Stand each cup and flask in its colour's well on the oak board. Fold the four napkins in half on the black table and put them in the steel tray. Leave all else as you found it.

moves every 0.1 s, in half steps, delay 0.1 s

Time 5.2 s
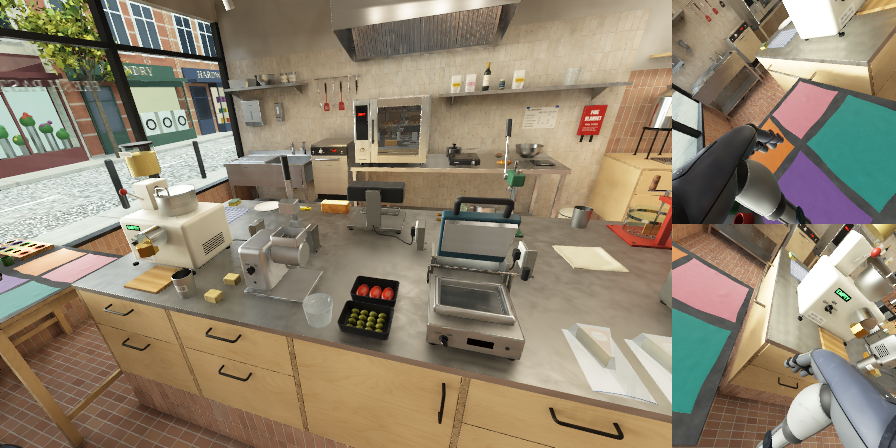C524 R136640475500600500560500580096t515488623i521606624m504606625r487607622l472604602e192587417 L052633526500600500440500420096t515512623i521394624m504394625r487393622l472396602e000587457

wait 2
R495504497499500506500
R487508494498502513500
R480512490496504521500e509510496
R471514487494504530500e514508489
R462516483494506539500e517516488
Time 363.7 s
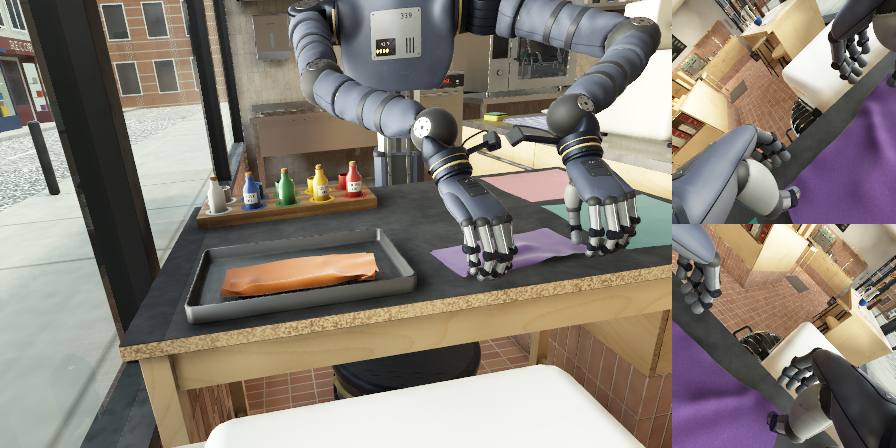C520 R548571387501600494537495407037t515520624i521572625m504572625r487573622l472574610e489505473 L593571400501600495500505600036t514479624i521428625m504428625r488427622l472426609e651496476

R499482508t500501500 L499482508
R499486508 L498486507e506488501
R499492506 L498492504
L500498503
hold
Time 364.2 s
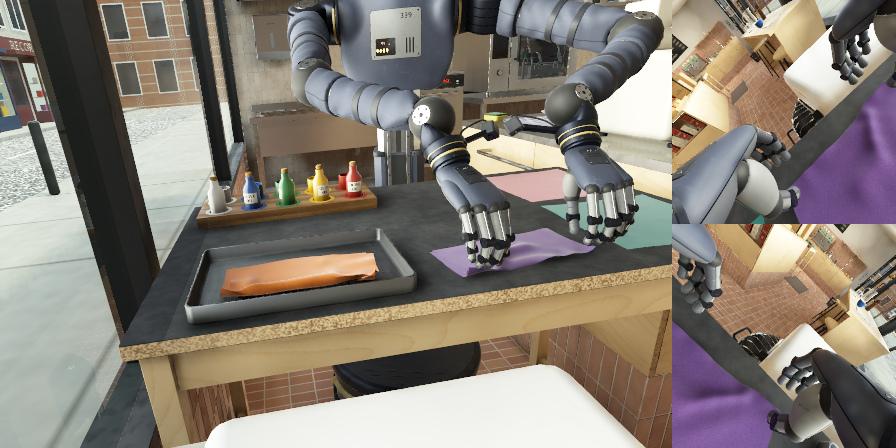C520 R547568389501600494537495407036t515521624i521572625m504572625r487573622l472574610e486504473 L593568401501600495500505600036t514479624i521428625m504428625r488427622l472426609e652494477

hold
R501502502502498499500 L498502501500498500500
R502504503502496499500 L498504501502496499500
R505506504503496500500 L497506502503496500500
R506508505504494502500 L497506502504494502500
R506506505506494501500 L500508503504494502500
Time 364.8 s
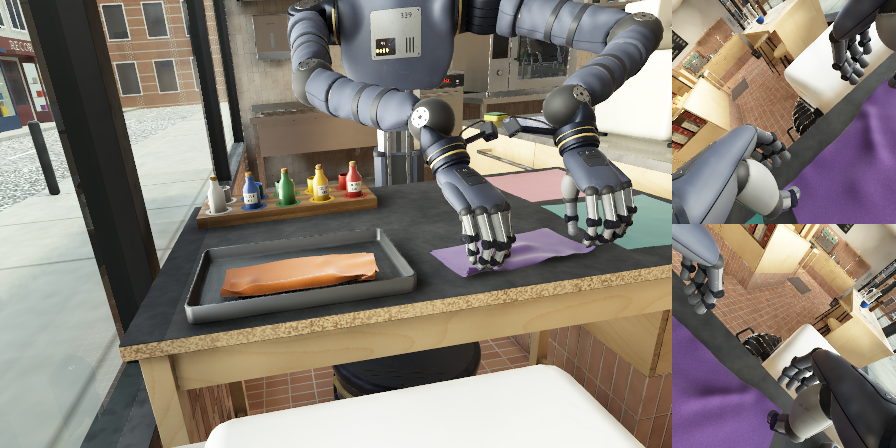C520 R548569389501600496540496408036t515521624i521572625m504572625r487573622l472574610e487504473 L592569402501600497497503600036t514479624i521428625m504428625r488427622l472426609e651495476

R505508504504494499500 L498508501503494500500
R502508503 L498510501
R502512503 L498510501
R501512502 L498510501
R501512502 L498512501
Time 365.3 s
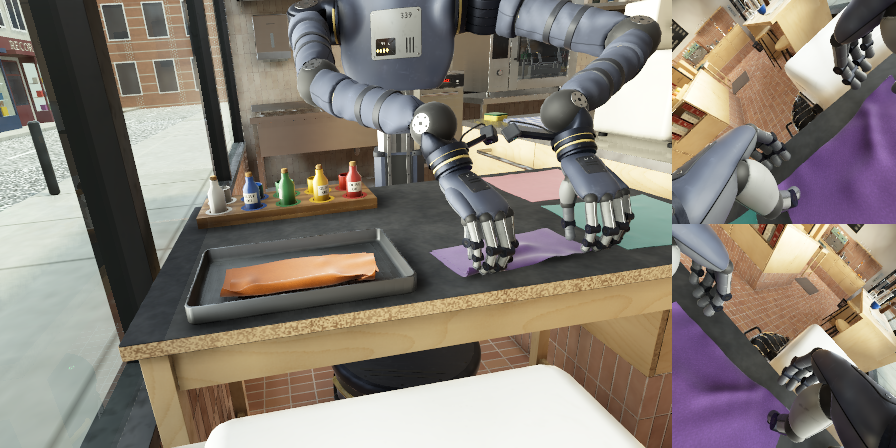C520 R549572390501600499543499410036t515521624i521572625m504572625r487573622l472574610e489505473 L592572402500600499493501600036t514479624i521428625m504428625r488427622l472426609e650496476

R500512500 L500512500
R500510500 L500510500
R500506500 L500508500
R500504500 L500506500
hold
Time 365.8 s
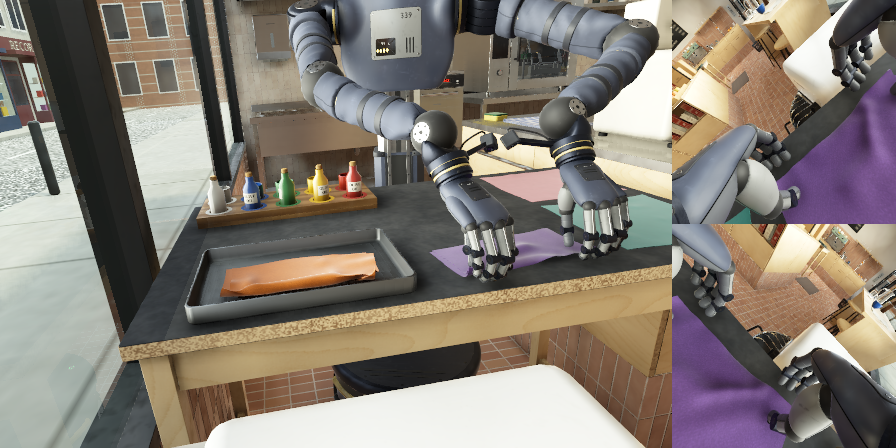C520 R549574390501600499543498410036t515521624i521572625m504572625r487573622l472574610e491506474 L592574402500600499494501600036t514479624i521428625m504428625r488427622l472426609e649497475

R500502500
hold
R498500501
hold
hold
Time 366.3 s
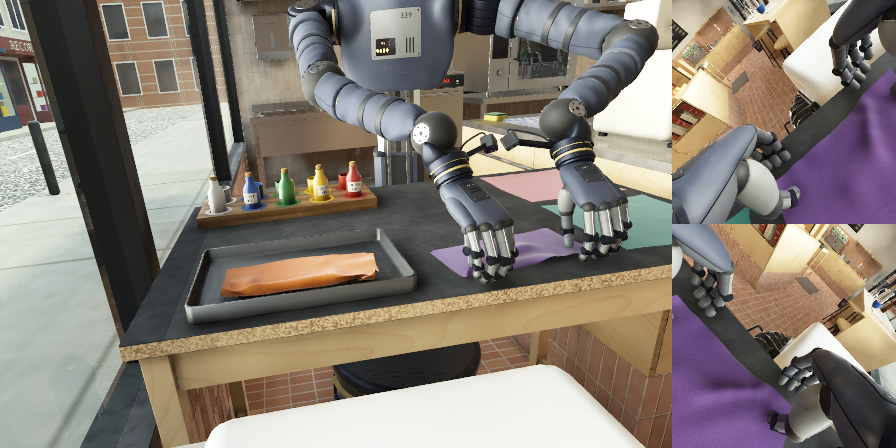C520 R549574390501600499543498410036t515521624i521572625m504572625r487573622l472574610e491506474 L592575402500600499494501600036t514479624i521428625m504428625r488427622l472426609e649497475

R498502501t500502500i500498500m500498500r501497500l500498500 L500500503t501498500i500502500m500502500r500502500l501502500
R498502504t500504499m500499500r501494500l500495500 L499500506t501496500i500501500m500501500r500505500l501505500
R496502505t500503500i500497500m500497500r500496500l500498500 L499500506t500498500i500502500m500502500r500503500l500503500
R496502505t500502500m500499500r500496500l500496500 L501500504t500499500i499500500m501500500r500504500l500504500
R498502504t500506499i500497499m500499500r500497500l500496500 L501500504t500495499i500503500m500501500r500503500
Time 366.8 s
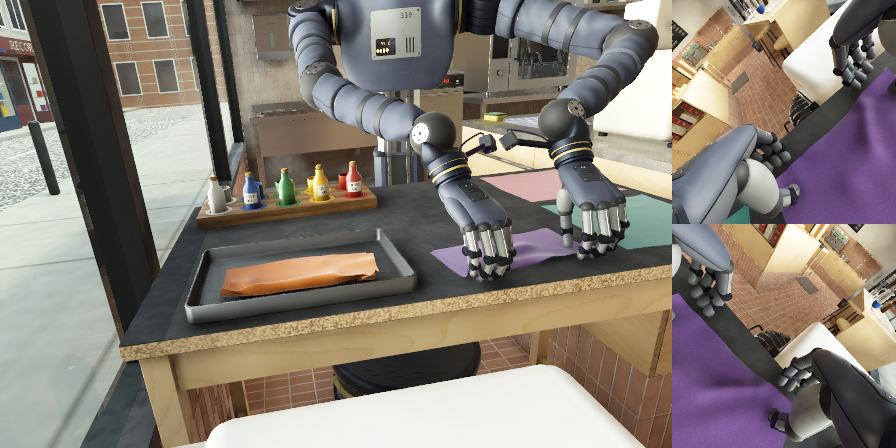C520 R549575391501600499543498410030t515525624i521569625m504570625r488568622l472571610e489506474 L592575403500600498494502600031t515476624i521429625m504430625r488431622l472430609e649497476

R498502504t500503500i500495500m500496500r500496500l501495500 L501500504t500497500i500504500m500504500r500505500l500505500
R498502504 L499500506r500504500
R498500504t500502500i500496500m500496500r500496500l500496500 L499500506t500498501i500504500m500504500r500505500l500505500
R496500505t500502501i500495500m500496500 L499500506i500504500m500504500
R496502505t500502501i500495500m500496500r500494500l500494500 L499502506t500497500i500504500m500504500r500506500l500506500
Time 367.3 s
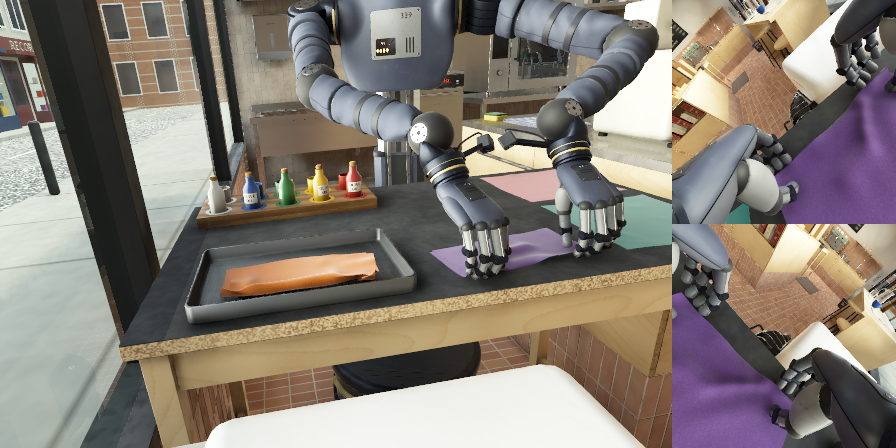C520 R548575392501600499543498410020t516529624i521563625m504565625r488563622l472564610e487507474 L592575404500600498494502600023t515472624i521435625m504434625r488438622l472436609e650497476

R498502507t499502500i500495500m500496500r500494500l500494500 L499502506t500496500i500504500m500504500r500506500l500506500
R498502507t499504500i500495500m500495500r500494500l500493499 L500500507t500496500i500504500m500504500r500506500l500506500
Ri500495500m500495500r500494500l500494499e492494496 Lt500496500i500504500m500505500r500506500l500506500
Rt500502501i500495500m500495500r500494500l500494500 Lt500496500i500504500m500505500r500506500l500506500
Rt500503500i500494500m500495500r500494499l500495500 Lt500495500i500505500m500505500r500506500l501506500
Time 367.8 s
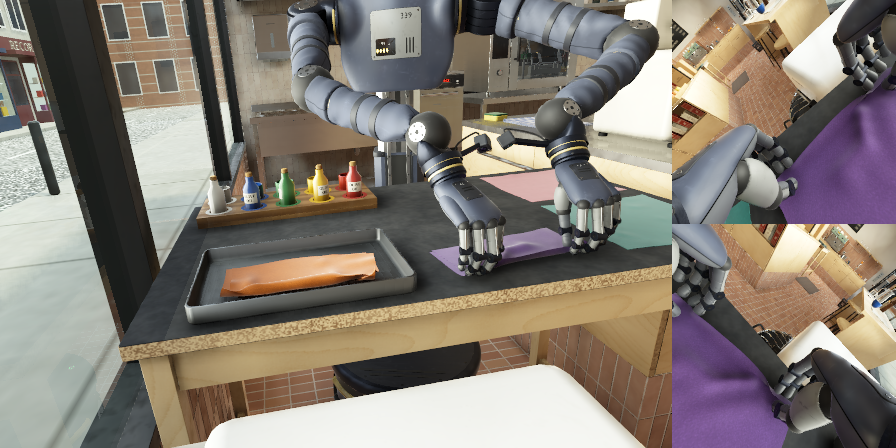C520 R548575393501600499543498410007t515535624i521556626m504558625r488554622l472555609e485507474 L592575406500600498493502600012t516467624i521440625m504440626r487447622l472445610e651498477

Rt500505500i500494499m500495500r500494499l501495500 Lt499495500i500505500m500506500r500506499l501505500
Rt500506500i500492498m500495500 Lt499495500i500505500m500506500
Rt500507500i500497499m500494500 Lt500495500i500506500m500506500
Rt500502499m500494499 Lt500494499i500506499m500507499
Rt500506498i499497499m500497499 Lt500493499i500507498m500507499
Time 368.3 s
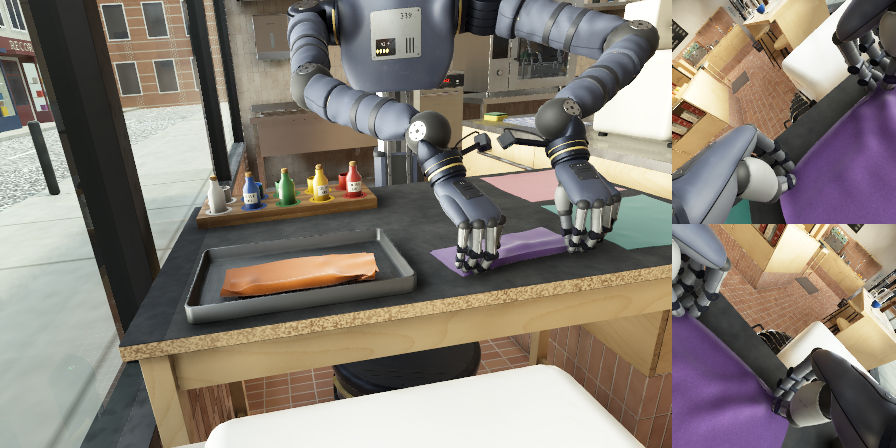C520 R548574393501600498543498410002t515536626i522553626m504553627r488547621l473549609e485506474 L592574406500600498494502600000t515461625i521447626m504448626r487453621l473451610e651498477

Rt501511497i499494498m500497498 Lt500493499i500506498
R498504501501500502500t501516496i499492498m500496498 Lt500494498i499504498m501502498
Rt501516495i499492497 Lt501489496i499507497m501504497
Rm501496498 Lt501486495i499509497m501504497
Rt501516495i499492497m501496498
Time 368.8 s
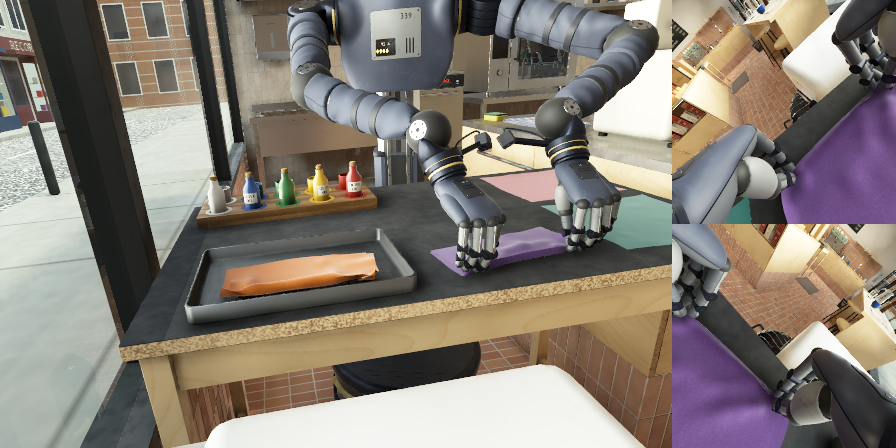C520 R548574393501600499543498410000t515537626i521551626m503552626r488547621l473549609e485506474 L592574406500600498494502600000t515459625i521447626m504451625r487453621l473451610e651498477

Lt502489496m500503499
Rt502517495m500496498
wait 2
R498502501t502516495 L500498497r500499500l500499500
R498500501500500500500t501512497i500496499m500498499r500503500l499503500 L500494497t501495498i499504498m500500499r500497500l499497500
R500494497t501501498i500506500m500506499r500511501l499510501 L501490494t501506500i500492501m500491500r500489501l499492500
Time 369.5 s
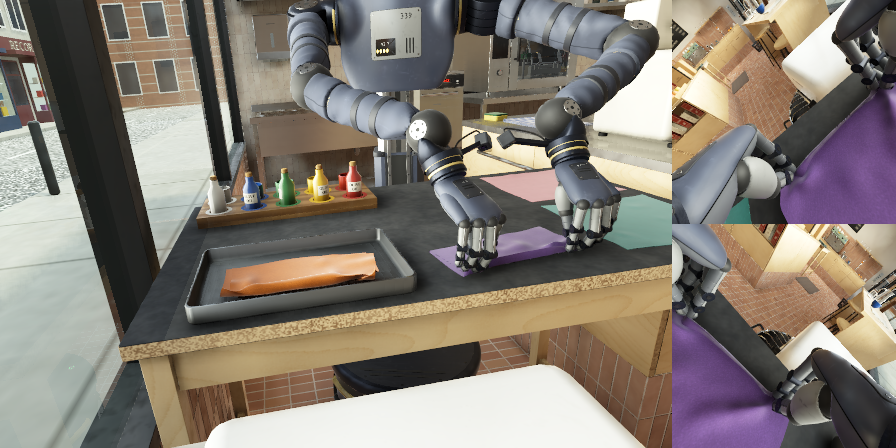C520 R548574393501600499543498410000t514537626i521550626m504551626r488547621l473549609e484506474 L592574405500600499494501600000t514456624i522449626m504451625r487452621l473450610e651497477

R502488496t501502498i500505500m500503499r500508500l499507500 L501486494t501505501i500495500m500494500r500493500
R504484495t501492499i500512499m500511499r500509500l501509500 L500484493t501513501i500487501m500488500r500487500l499487500
R505484494t500496500i500506499m500504500r500504500l501504500 L500484493t500505500i499497499m500496500r500496500l500494500
R505486494t500490501i500510500m500510501r500510500l500508500 L500486493t500510500i499492499m500491500r500490500l501490500e501488494
R504488495t500495500i500504500m500504500r500506500l500507500 L501488494t500503500i500499499m500497500r500497500l501497500
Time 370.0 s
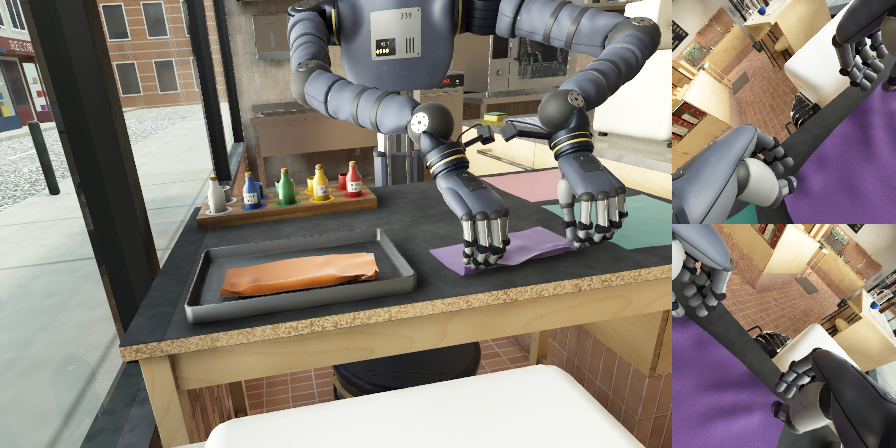C520 R549570392501600499543499410014t515533624i521562625m504561625r487561622l472562609e486505473 L592570404500600499494501600013t515467624i521439625m504439625r487439622l472437610e651495476

R501490494t500491500i500507500m500508500r500509500l501508500 L501490494t500509500i500492500m500492500r500492500l501492500
R501494494t500497500i500502500m500502500r500503500l500505500 L501494494t500504500i500496500m500497500r500497500l500497499
R502496493t500493500i500507500m500507500r500507500l500508500 L500498493t500508500i500492500m500492500r500492500l500492499
R502498493t500496500i500504500m500503500r500504500l500505500 L500500493t500503500i500497500m500497500r500497500l500496500
R504500495t500494500i500506500m500506500r500506500l500506500 L501500494t500506500i500494500m500494500r500494500l500494500
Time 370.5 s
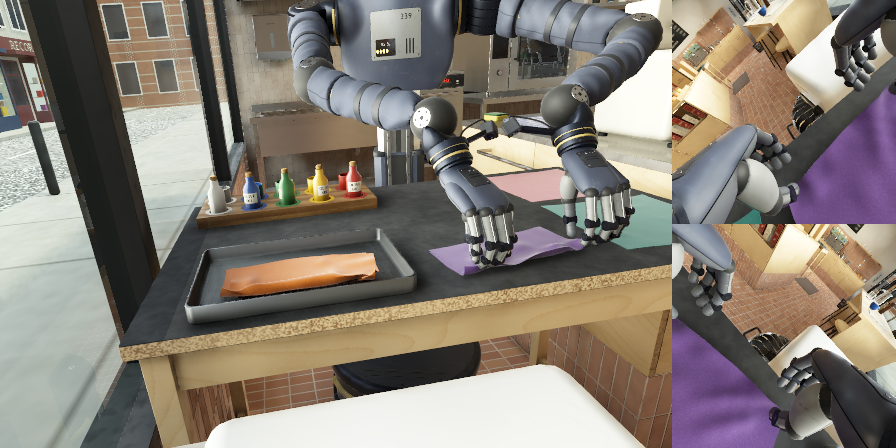C520 R549569390501600499543499410032t515523624i521571625m504571625r487571622l473573610e488503472 L592569402500600499494501600032t515476624i521430625m504429625r487429622l472427609e650495475

R502500496 L499500496l500496500
hold
hold
hold
R498504507 L495502506499500498500
R496508515 L492506513
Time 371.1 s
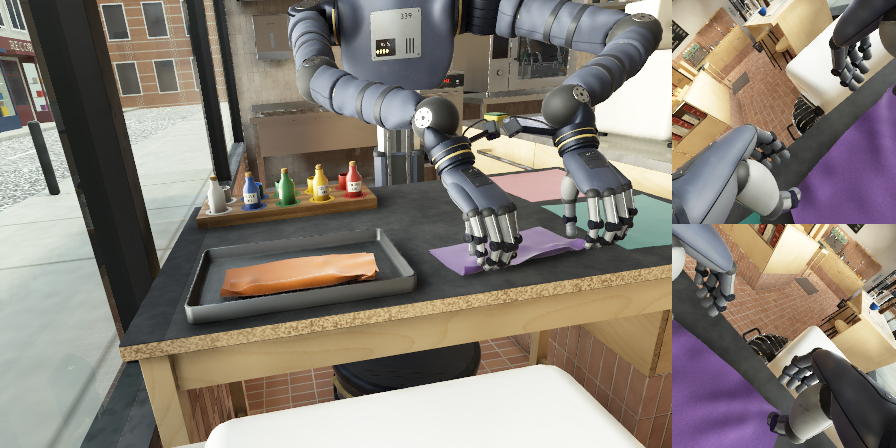C520 R550569390501600499543498410039t514520624i521574625m504574625r487575622l472577610e488504472 L592569401501600498494502600039t515480624i521426625m504426625r487425622l472423609e650495475

R495510516497498500500 L491510514
R497510512 L492512513498498501500
R497514510500500500500 L494514509
R499516506 L498514504500500500500
R501516502 L500514500
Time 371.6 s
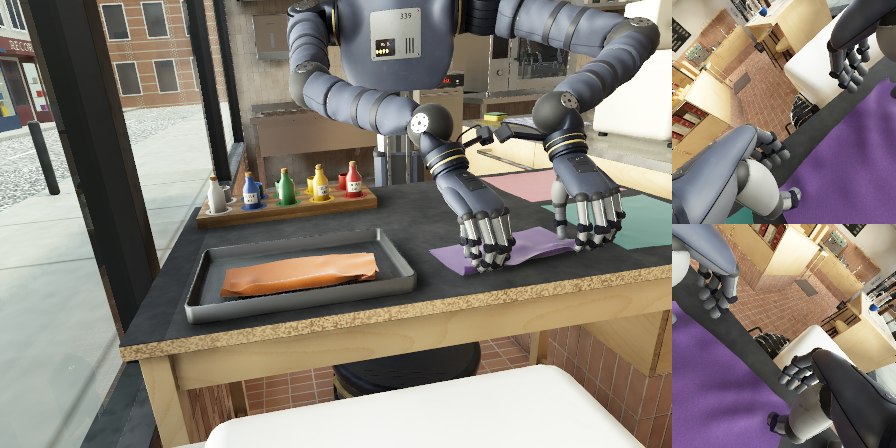C520 R549572393501600498544497410039t514520624i521574625m504574625r487575622l472577610e485506474 L590572404500600497493503600039t515480624i521426625m504426625r487425622l472423609e649497476

R502512499 L500512500
R500508500 L500510500
R498506501 L500506500
L500502500
Rt501499500
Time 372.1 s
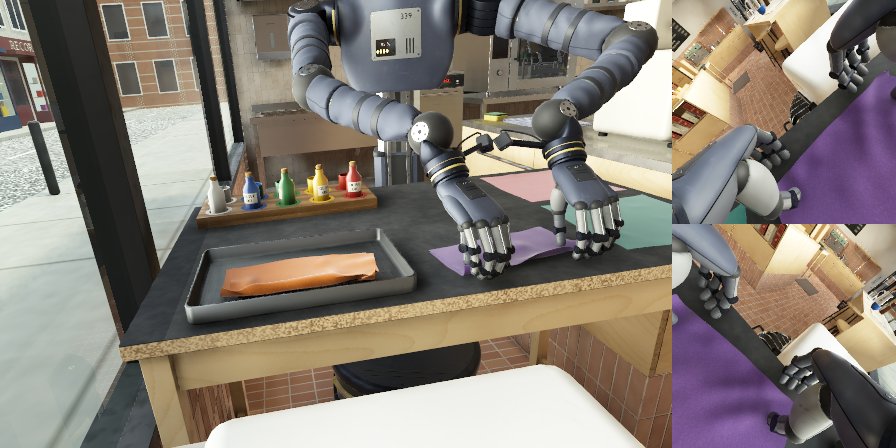C520 R549574393501600498544497410039t514520624i521574625m504574625r487575622l472577610e486507474 L590575404501600498493502600039t515480624i521426625m504426625r487425622l472423609e649498475

L500502500t500501500
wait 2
R500504500
R498504501 L500502503
R498504504t501498501 L501502504
R496504505 L500502507t501502501
R494504509 L499502508
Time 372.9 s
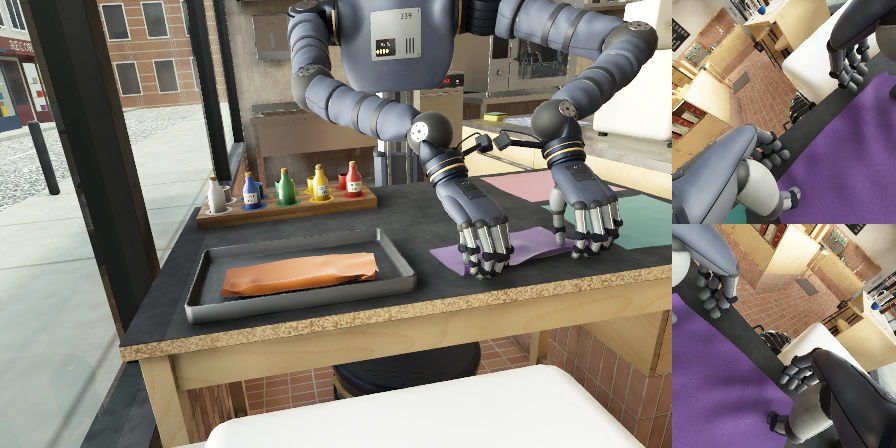C520 R549574393501600498544498410038t515521624i521574625m504574625r487575622l472577610e485507474 L590575405501600498493502600038t515479624i521426625m504426625r487425622l472423609e649498476

R495504511 L500502510t501503501
R494504509t500496500 L500504510
R494504509t500501500m500499500r500495500l500495500 L500504510t500498500i500501500r500506500l500506500
R496504508t500507499i500497500m500498500 L500504510t500493499i500503500m500502500
R498504507t499503500i500496500m500496500r500497500l500497500 L499504508t499500500i500500501m501500500
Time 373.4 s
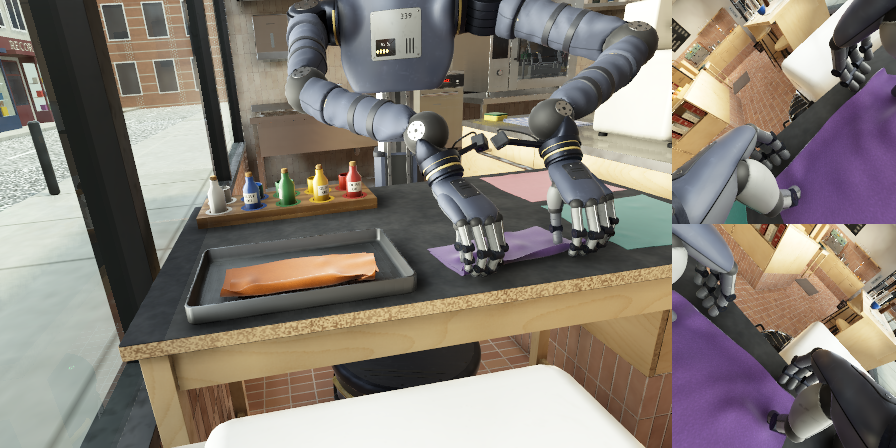C520 R548575396501600498544498410035t515523624i521574625m504573625r487571622l472573610e482508474 L590575407501600498493502600034t515476624i521427625m504426625r487430622l472428609e650498477

R496504505t500501500i500500501m500499500r500498500l500498500 Lt500497500i500502500m500502500r500502500l500502500
Rt500504500i500498500m500498500r500497500l500497500 L501502502t500502500i500503500m500503500r500499500l500499500
Rt500499500i500499500r500496500l500496500 L501502502t500499500m500501500r500502500l500502500
Rt500504499i500496499m500498499 Lt500494499i500504499m500501500
Rt501508498i500495499m500497499r500498500l500498500 Lt500503501i500501500m500501500r500499500l500499500
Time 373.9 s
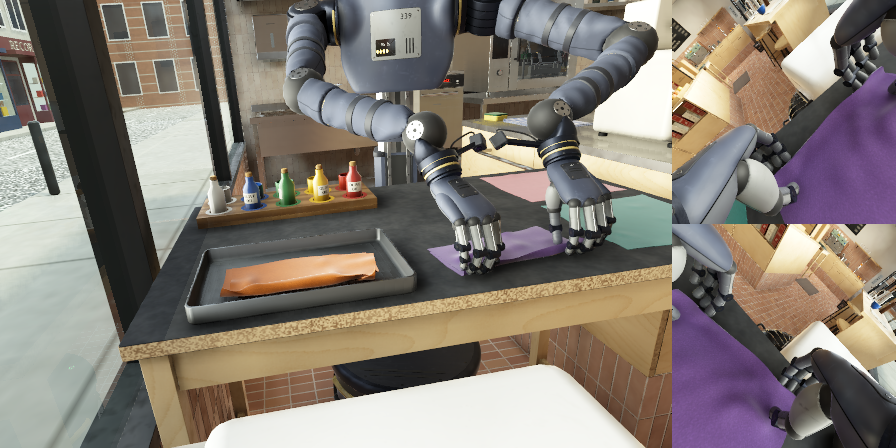C520 R547575397501600498544498410029t515526624i521570625m504570625r487566622l472568610e481508475 L590575408501600498493502600028t515473624i521431625m504428625r487432622l472430609e650498477

Lt500502500i500501500m500501500r500502500l500503500
R500502500r500499500 L500502500t500498500i500503500m500502500r500503500
Rt500504500i500498500m500498500r500498500l500498500 Lt500501500i500500501m500499500r500503500l501503500
Ri500498500 Lt500497500i500501500m500501500
Ri500497500m500498500r500498500l500498500 Lt501492499i500504499m500503500r500501500l500501500
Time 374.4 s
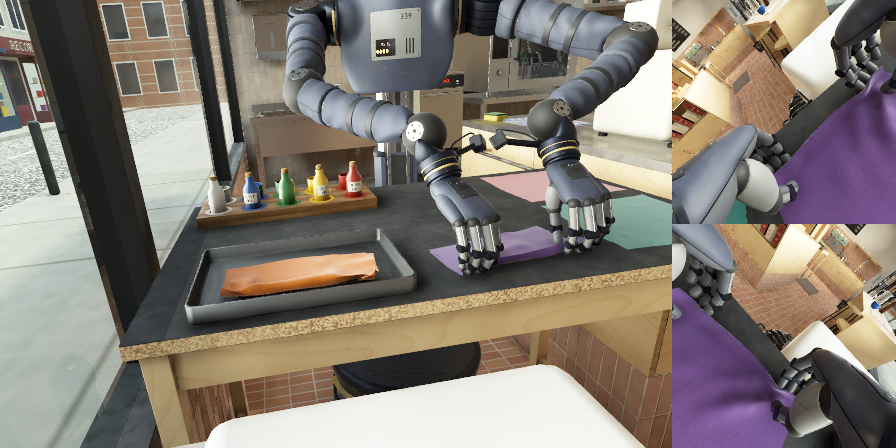C520 R547575397501600498544498410016t516535623i521566625m504567624r487564622l472566610e481509475 L590575408501600498493502600026t515472624i521432626m504430625r487435622l473433609e650498477

Rt500503499i500497499m500498500r500498500l500498500 Lt501492498m500503499
Ri500496499m500498500r500498500l500498500 Lt501493498i500504499m500503499r500502500l500502500
Rm500498500r500498500l501498500 Lt500496499i500503500r500502500l500502500
Lr500502500
Rt500501500 Lm500501500l500501500
